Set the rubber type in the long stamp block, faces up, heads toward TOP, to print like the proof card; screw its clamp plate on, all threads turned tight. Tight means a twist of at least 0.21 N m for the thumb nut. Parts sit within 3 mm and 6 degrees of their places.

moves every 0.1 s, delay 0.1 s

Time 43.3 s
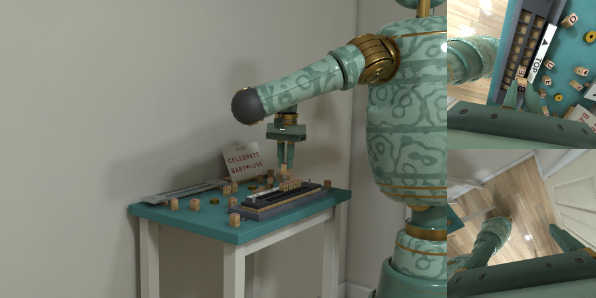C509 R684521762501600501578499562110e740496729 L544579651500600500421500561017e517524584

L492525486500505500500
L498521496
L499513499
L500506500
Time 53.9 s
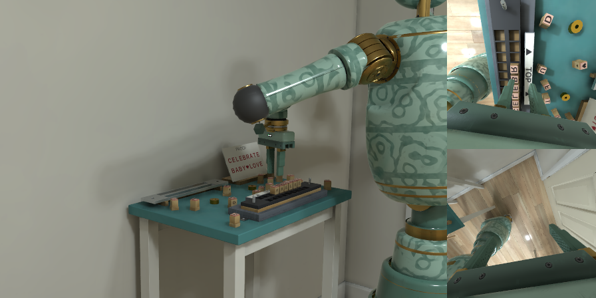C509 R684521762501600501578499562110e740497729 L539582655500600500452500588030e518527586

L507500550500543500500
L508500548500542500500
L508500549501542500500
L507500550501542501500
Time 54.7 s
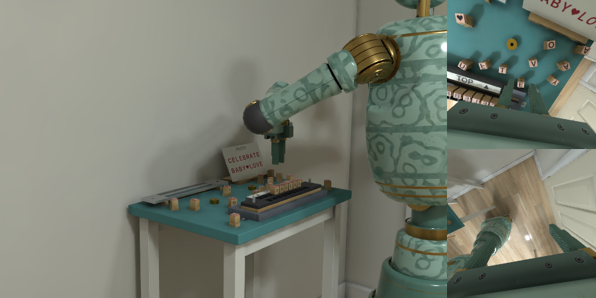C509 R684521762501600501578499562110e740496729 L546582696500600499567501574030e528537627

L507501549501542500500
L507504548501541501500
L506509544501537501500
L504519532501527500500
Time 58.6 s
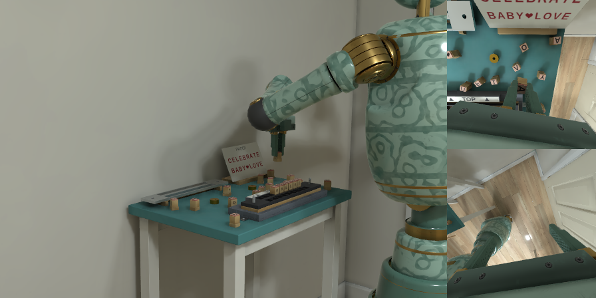C509 R684521762501600501578499562110e740496729 L545577696499600501570500571017e527535627

L491500448499458499500
L491500448499458500500e483491451
L491500448499458499500e487491450
L491500449499459499500
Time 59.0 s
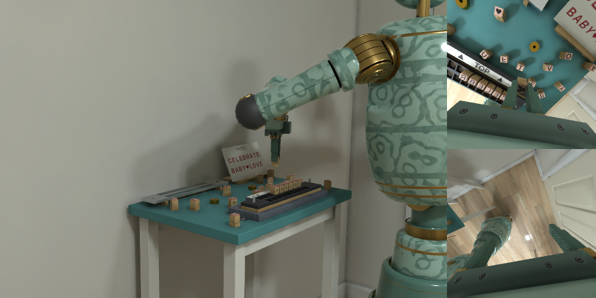C509 R684521762501600501578499562110e740496729 L541577678499600501526500597017e520532612

L491501449499459500500
L492501449499459500500
L491500448500458500500
L491500450500459499500
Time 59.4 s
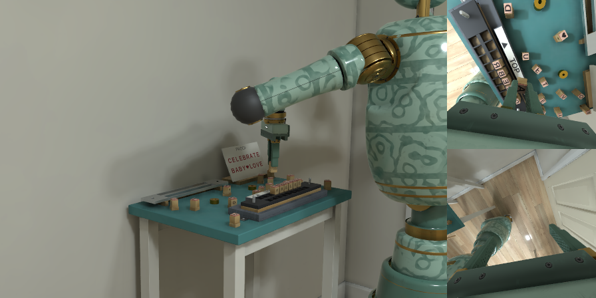C509 R684521763501600501578499562110e740496729 L537577657499600500467499595017e517526591

L492504454499463499500
L493509461499469500500
L496518475499480500500
L498524489500491500500
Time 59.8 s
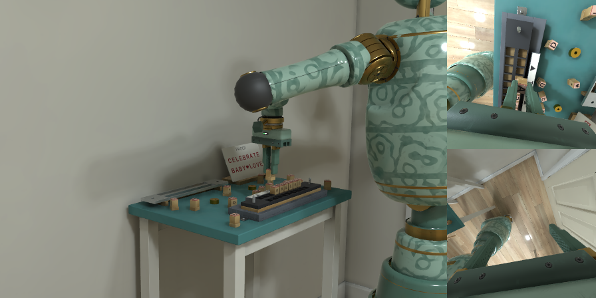C509 R684521762501600501578499562110e740496729 L534581639499600500425500566017e519515569

L499521498
L500513500
L501505500500500500500
L501502499
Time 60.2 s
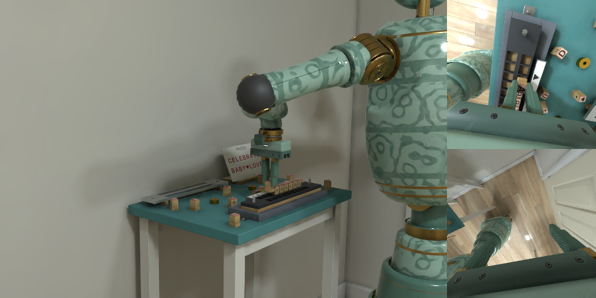C509 R684521763501600501578499562110e740496729 L534587638499600500424500565017e520517569

hold
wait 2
L500500500
L500503500
L500505500
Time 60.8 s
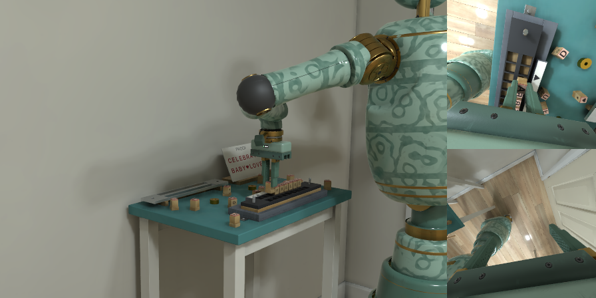C509 R684521762501600501578499562110e740496729 L534588638499600500424500565017e520518569

L500505500
L500505500
L500505500
L500506500
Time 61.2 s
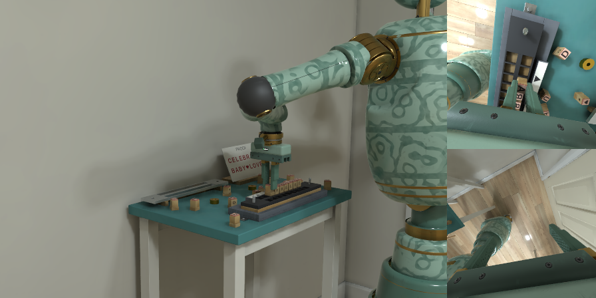C509 R684521762501600501578499562110e740496729 L534590638499600500424500565017e520519569

L500506500
hold
L500501499500500500510
L500500499500500500504
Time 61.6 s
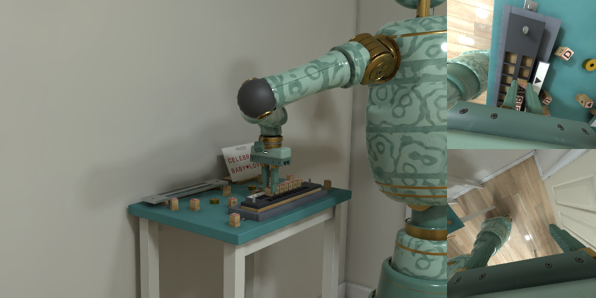C509 R684521762501600501578499562110e740496729 L534592638499600500424500565017e520520570

hold
hold
hold
hold
L500492500
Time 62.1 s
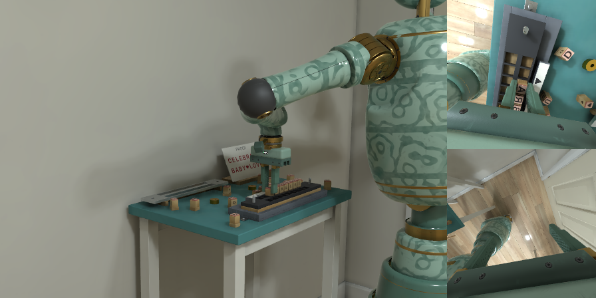C509 R684521762501600501578499562110e740496729 L534592638499600499424500565021e520520569

L500483502
L501475510500499500500
L502474521500497500509
L503483537500496500500
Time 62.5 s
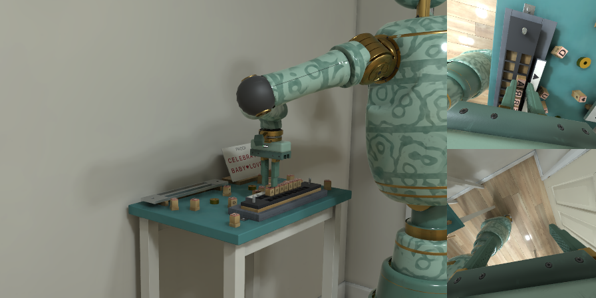C509 R684521762501600501578499562110e740496729 L534585641499600500423499564023e519519572

L504493551500494500500
L505499558500494500500
L505501559500494500500
L505506555500494500500
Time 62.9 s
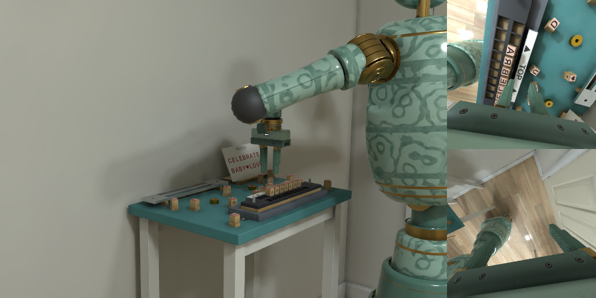C509 R684521763501600501578499562110e740496729 L536582662500600499418500557030e517528595

L504512550501494500500
L503520534501496500500
L501524518
L500521505501499501500
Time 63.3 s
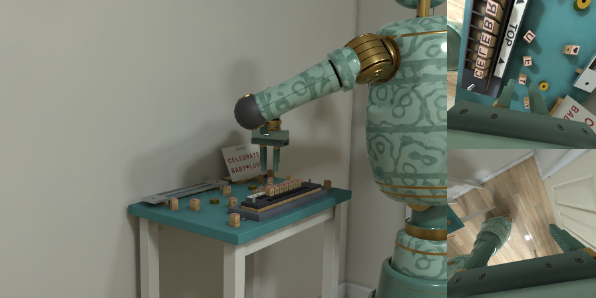C509 R684521763501600501578499562110e740496729 L537586679500600499414501552030e520532609

L500514500
L500506499
hold
hold
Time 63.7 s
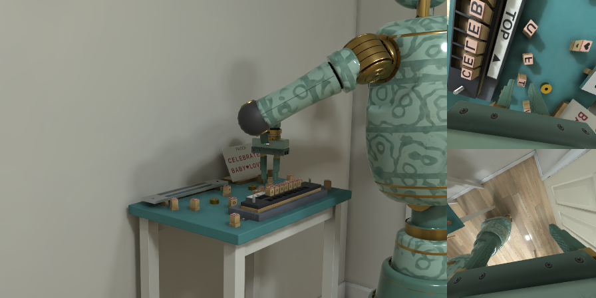C509 R684521763501600501578499562110e740496729 L537593680499600500414499551030e522536610

hold
L500506499
L500512499
L500514499
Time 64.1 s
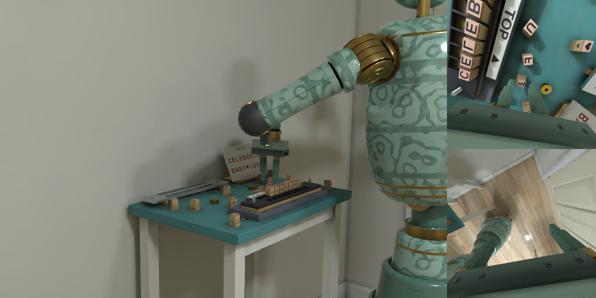C509 R684521762501600501578499562110e740496729 L537595680499600500414500551030e523537609

L500511500
L500508500
L500505500
L501502500
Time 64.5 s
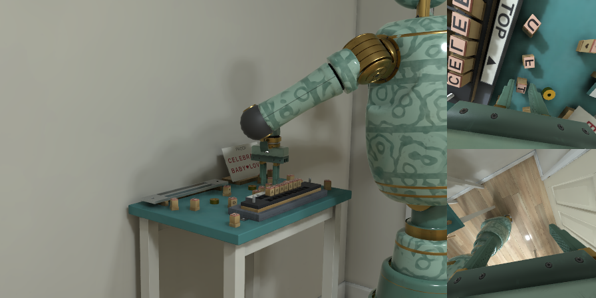C509 R684521762501600501578499562110e740496729 L537599680499600500414499551030e524539609

hold
L500500500500501500500
L500499500500501500470
hold
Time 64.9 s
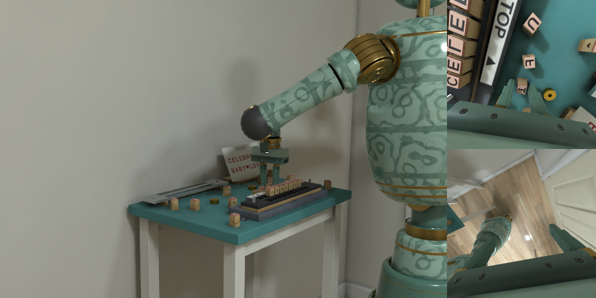C509 R684521762501600501578499562110e740496729 L537599680499600500414499552017e524539609

hold
L500500499
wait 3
L500491500
L500480499
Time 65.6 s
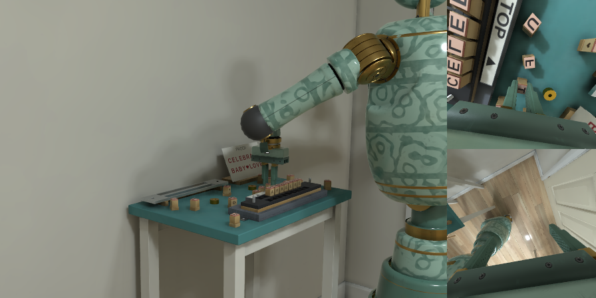C509 R684521762501600501578499562110e740496729 L537599680499600500414499552017e524539609

L500465496
L499455489
L496456474500503499500e486476478
L493466458499505499500e488478462
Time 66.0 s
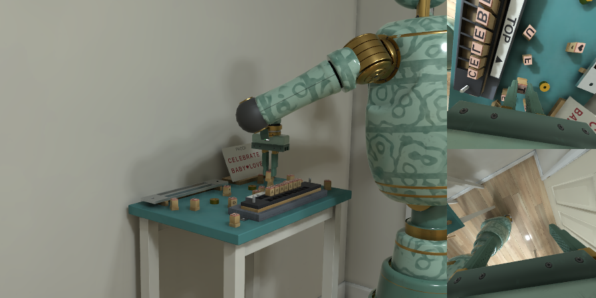C509 R684521763501600501578499562110e740496729 L537584677499600501415499552017e518530605

L492481446499505500500
L491492441499505500500
L492499439499506499500
L492501439499506499500
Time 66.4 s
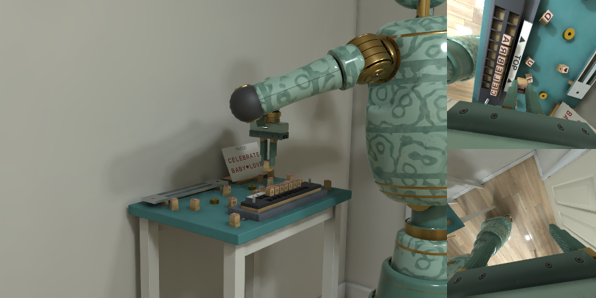C509 R684521762501600501578499562110e740496729 L533577656499600501419499558017e517521582

L492506445499505500500
L493512455499504500500
L496520472500503500500
L499524489
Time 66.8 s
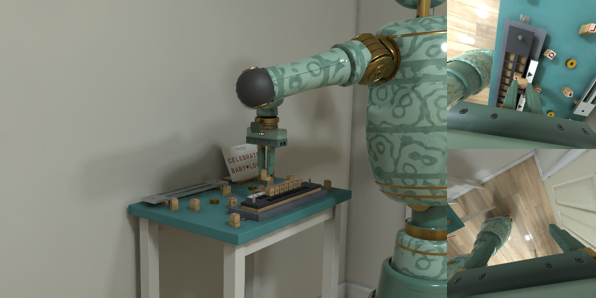C509 R684521762501600501578499562110e740496729 L530580636499600500423500563017e520512566

L500520498
L500512500
hold
L500501500
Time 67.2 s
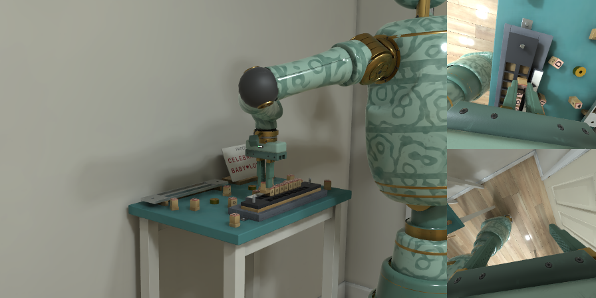C509 R684521763501600501578499562110e740496729 L530588633499600500424500564017e521513564

hold
hold
hold
L500501499
L500503500
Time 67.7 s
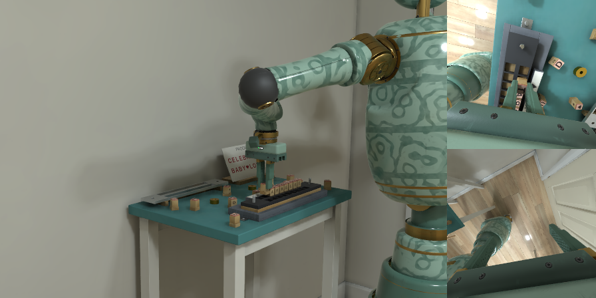C509 R684521762501600501578499562110e740496729 L530588633499600500423499564017e521513564

L500505500
L500505500
L500505499
L500506499
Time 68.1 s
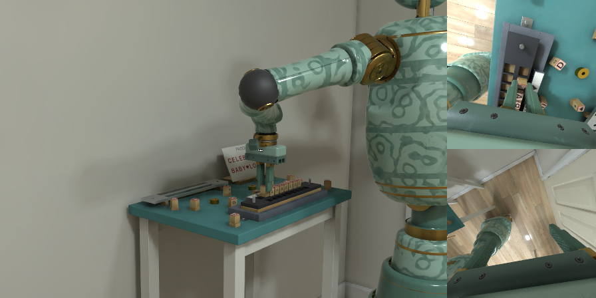C509 R684521762501600501578499562110e740496729 L530590634499600500424500564017e521514565

L500506500
L500505500
L500503500
L500501500500500500510
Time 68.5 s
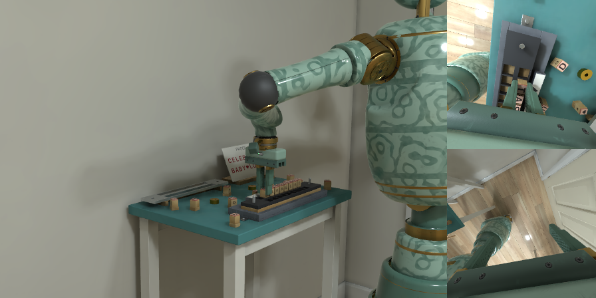C509 R684521762501600501578499562110e740496729 L530592634499600500423500564017e521516565

L500500499500500500504
hold
hold
L501499500
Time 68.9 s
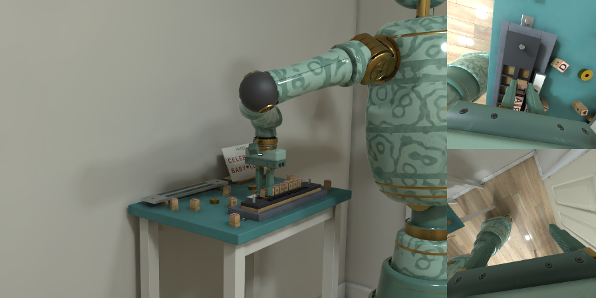C509 R684521762501600501578499562110e740496729 L530592633499600500423500564021e521515565

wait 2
L500490500
L500480501500502500509
L502474507500511500500
L506475514499522500500
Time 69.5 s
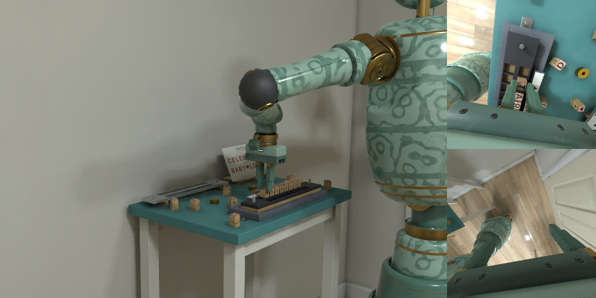C509 R684521762501600501578499562110e740496729 L530587634499600500425499566030e521513565

L510484524499535500500
L512494531500545500500
L513499534500551500500
L513500534500552500500
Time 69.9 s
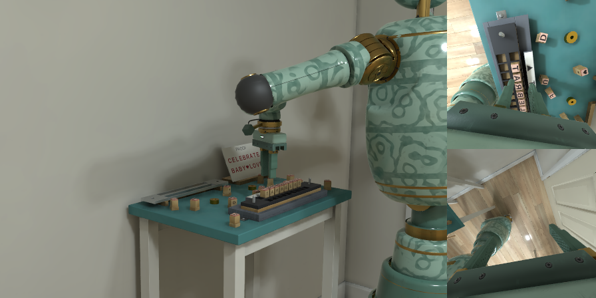C509 R684521762501600501578499562110e740496729 L534582643499600499461500592030e519519573

L514500534500552500500
L514500533501551500500
L514500533501551500500
L513500533500551500500
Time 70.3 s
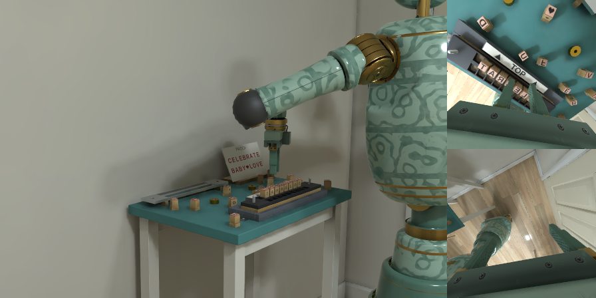C509 R684521762501600501578499562110e740496729 L539582657499600500535501594030e518528588

L513499534500552500500
L514500534500552500500
L514500533501551500500
L513500533501551500500e513515534
